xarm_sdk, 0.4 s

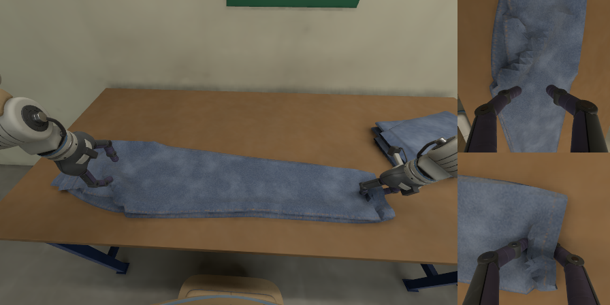R 407 -404 816, 20 11 -97, 0 -99 -11, 11, tips 0 -15 144, 0 12 145. L 377 335 921, 34 -1 -94, 94 0 34, 39, tips 0 28 146, 0 -27 147. Base. Head 3 49. Camera 102 5 1320, 66 4 -75, 6 -100 0
right.set_servo_cartesian([407.5, -404.0, 815.6, -173.5, -11.5, -1.1])
right.set_gripper_position(71)
right.move_thumb(0.0, -15.2, 144.4)
right.move_index(0.0, 12.0, 144.8)
left.set_servo_cartesian([377.3, 334.7, 921.2, 159.8, 0.2, 89.7])
left.set_gripper_position(262)
left.move_thumb(0.0, 28.1, 146.2)
left.move_index(0.0, -27.4, 147.2)
base.move(0.0, 0.0, 0.0)
head.move(3.3, 48.6)

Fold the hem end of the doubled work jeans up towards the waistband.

right.set_servo_cartesian([407.2, -404.7, 812.6, -173.7, -11.4, -1.2])
right.set_gripper_position(0)
right.move_thumb(0.0, 15.7, 126.7)
right.move_index(0.0, -30.2, 115.7)
left.set_gripper_position(260)
left.move_thumb(0.0, 27.4, 146.2)
left.move_index(0.0, -27.5, 147.2)
base.move(0.3, 0.0, 0.0)
